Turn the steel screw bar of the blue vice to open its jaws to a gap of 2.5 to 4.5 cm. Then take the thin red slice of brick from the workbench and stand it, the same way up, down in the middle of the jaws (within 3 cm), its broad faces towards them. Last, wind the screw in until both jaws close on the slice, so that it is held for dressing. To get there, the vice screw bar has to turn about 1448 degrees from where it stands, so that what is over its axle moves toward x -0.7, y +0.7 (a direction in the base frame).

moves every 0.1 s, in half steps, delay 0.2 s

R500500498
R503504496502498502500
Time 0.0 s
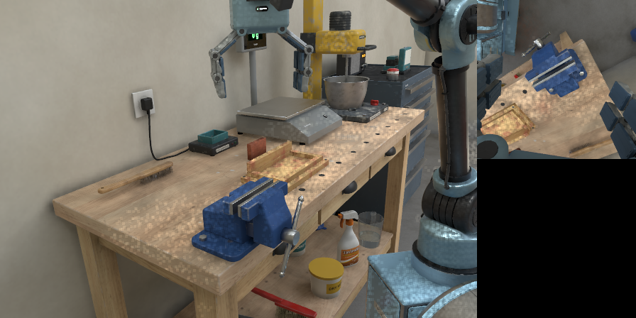C520 R509529412500600500401500486120

R507512495503494504500
R513526494507488509500
R519540492512484514500
R523548491516480516500
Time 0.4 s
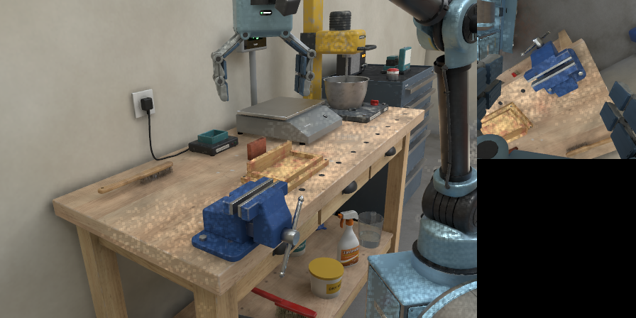C520 R511532412496600502402497481120

R525552491516476516500
R525554491518476517500
R525556491520478515500
R528554490520478515500
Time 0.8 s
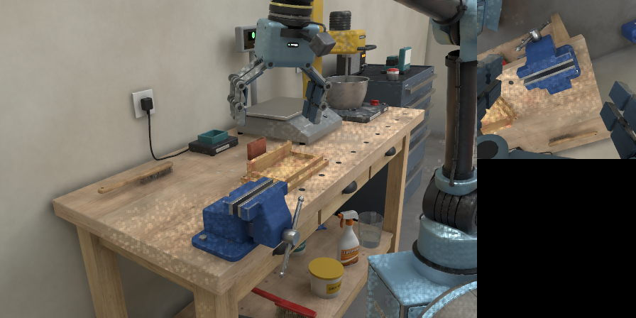C520 R516544411482598513408488464120

R528554490520476515500
R528554486522478513500
R528552486522478513500
R528552484523478511500
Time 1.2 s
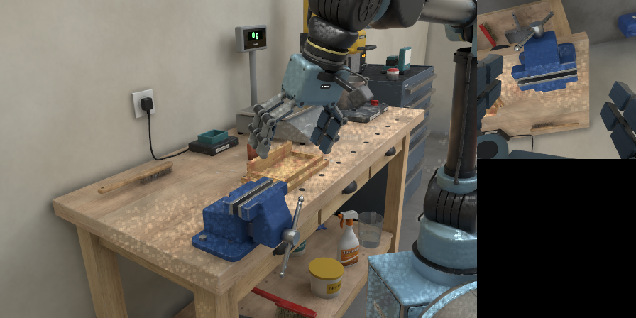C520 R522556409468592524417485446120

R530552486525480511500
R529550482525480511500
R531550482525480509500
R531550480525482507500
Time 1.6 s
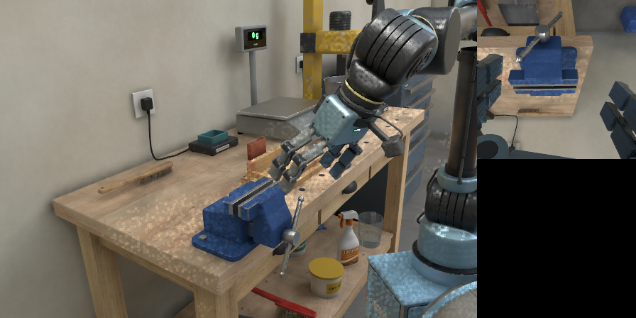C520 R528568406455583534428489431120

R529546480525484509500
R522536483521488507500
R516524488514492504500
R509512493506496501500
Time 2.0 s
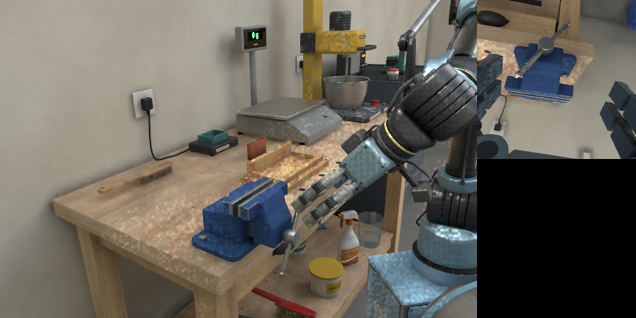C520 R534578403445572542438498422120

R504504497
hold
hold
hold
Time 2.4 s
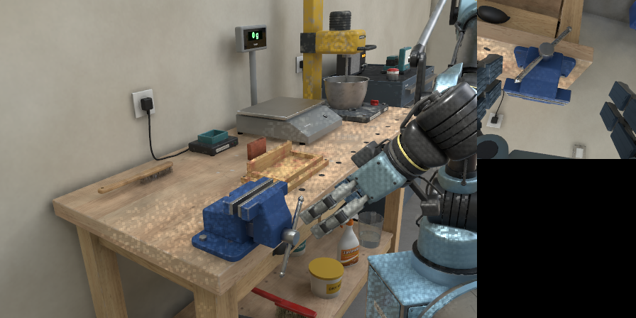C520 R535579402444571543440500420120

hold
R499500496502500500500
hold
R501500496
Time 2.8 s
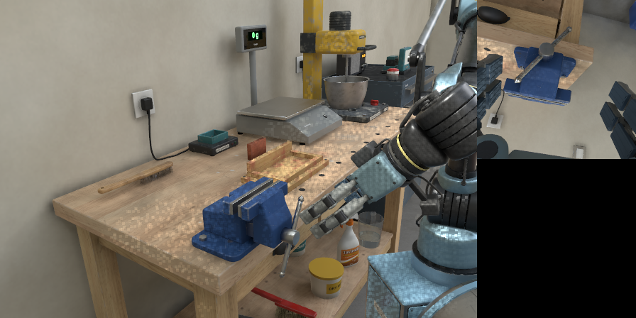C520 R535579402444571543439500420120

hold
hold
R498500498500500500460
R496504499505500507460
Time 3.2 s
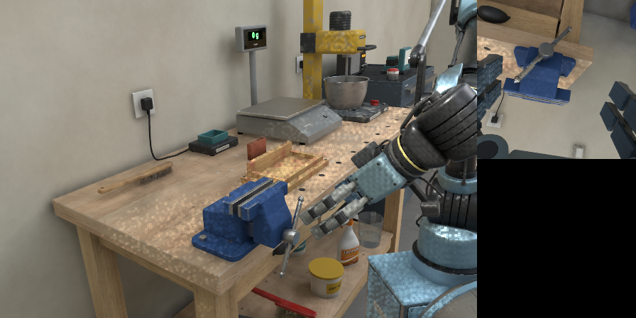C520 R535579402444570543439500420120

R492508501512500516460
R488512500517500522460
R486514502521500527460
R486514502524500529460
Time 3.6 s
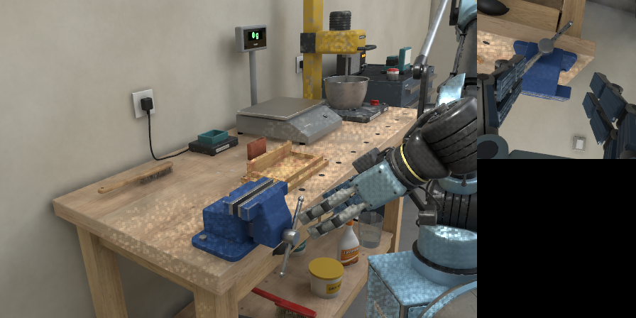C520 R533581402437561548439500420068

R485514504524500531460
R484514502522500531466
R484516502522500529500
R486516502522502529500
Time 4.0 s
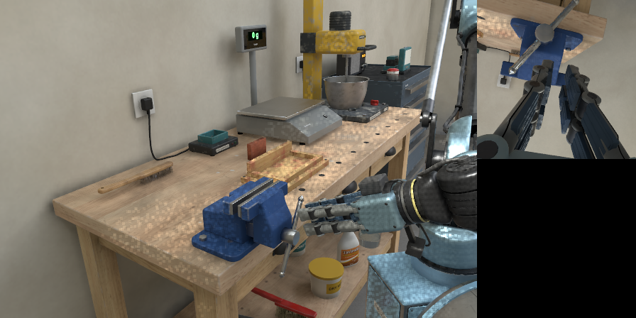C520 R530584403425536556440500420006

R485514504522502529500
R482516502523500527500
R480520501521500525500
R469530502512500516500
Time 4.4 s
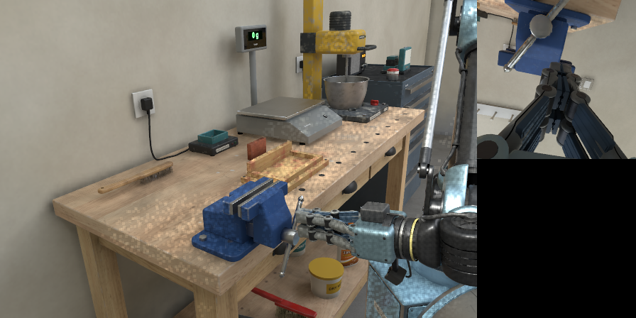C520 R526588405421509560439500420000

R459542503
R457552504
R463560507
R486572512
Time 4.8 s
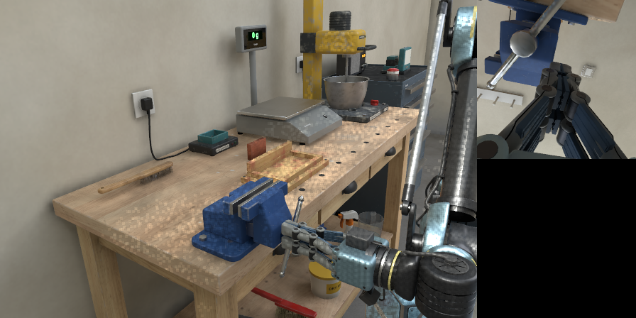C520 R518596406420500561439500420000

R511578522
R535566543
R550548563
R561512575
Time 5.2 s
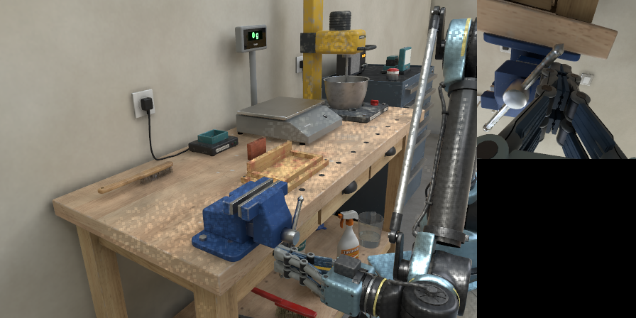C520 R519612411420499560440500420000

R560474577
R556436568
R533412539
R506400499
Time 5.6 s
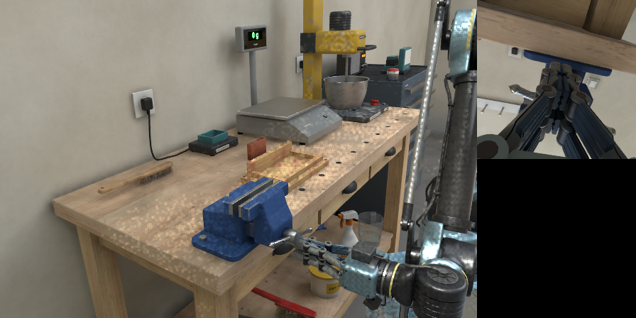C520 R530608426420501559441501420000

R480406469
R458432440
R447466424
R444504418
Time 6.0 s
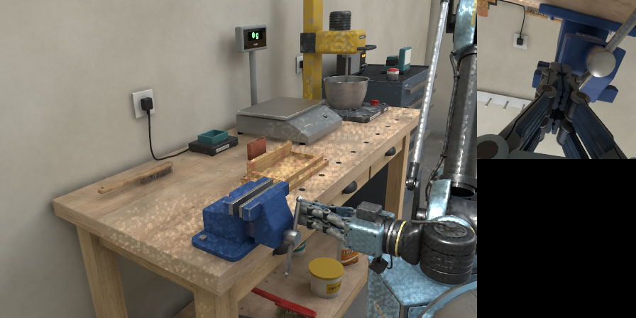C520 R528590421420501561439500420000

R442538418
R460576440
R483596474
R507600507
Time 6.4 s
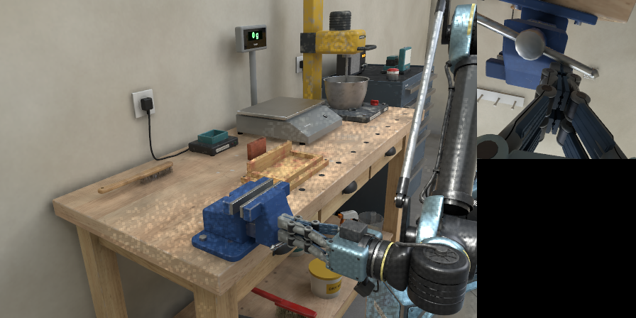C520 R518596407421499562438500421000

R531584538
R550552563
R559518572
R559476574
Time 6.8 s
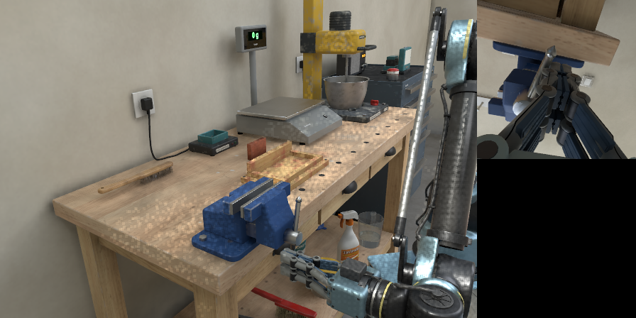C520 R523614413420499560440500420000

R559442574
R537414543
R510400503
R484406472
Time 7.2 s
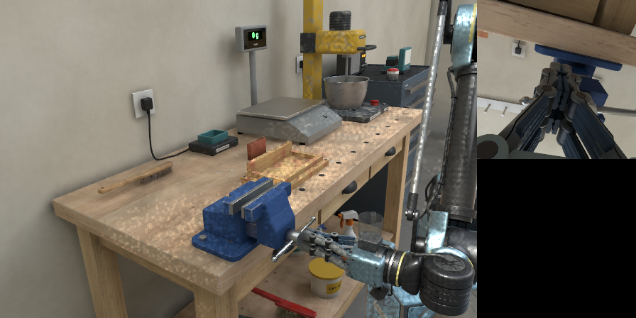C520 R533604426420501560440501420000

R461428444
R447462424
R442498420
R446532422
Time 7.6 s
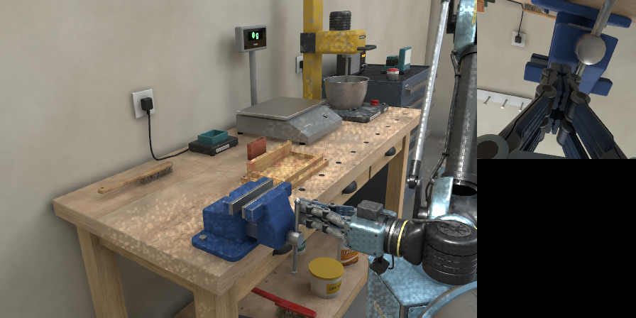C520 R527589417421501561439500421000

R456556436
R476554465
R490538485
R497520496
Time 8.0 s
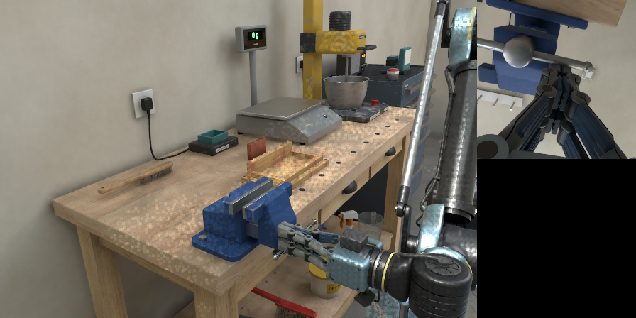C520 R518598405421500561439500421000

hold
hold
hold
R502512498
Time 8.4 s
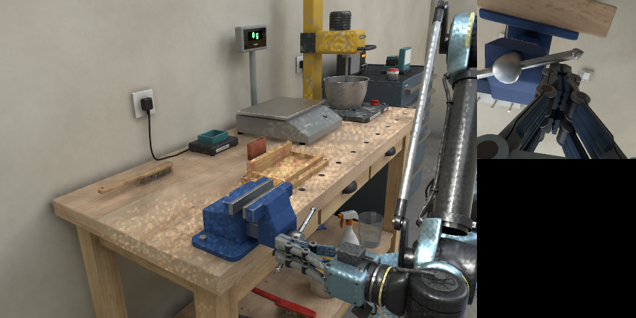C520 R517600405420500561439500420000

R504530501
R513554512
R524568529
R542558550
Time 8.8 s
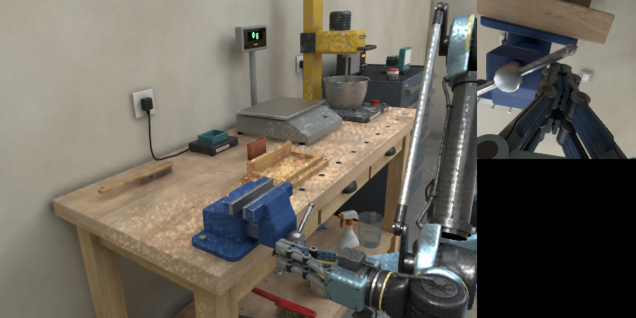C520 R519606406420500560440500420000

R556534568
R561496575
R562460579
R549424559
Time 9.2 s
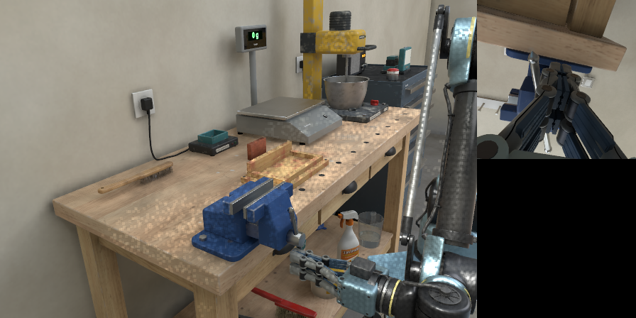C520 R528613417419500559441501419000

R521406521
R494402485
R470416456
R453446431
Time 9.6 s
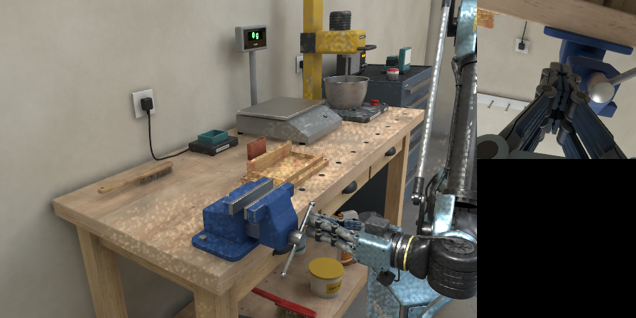C520 R534596424420501560440500420000

R444480420
R444518420
R446554422
R470586456
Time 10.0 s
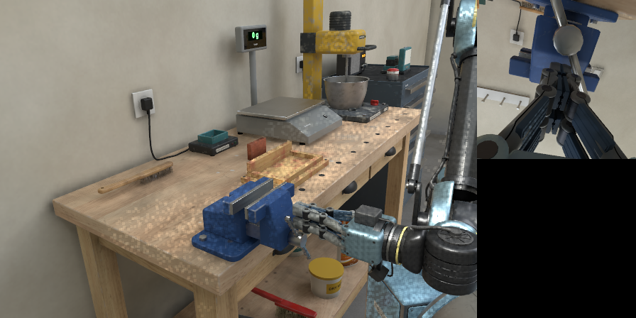C520 R523590410421501562438501421000

R494598487
R519594521
R542574550
R555538570
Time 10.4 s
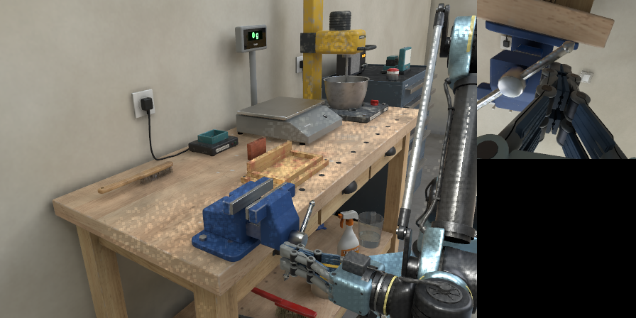C520 R521609406420499561439500420000

R561500575
R560460577
R554426566
R521406523
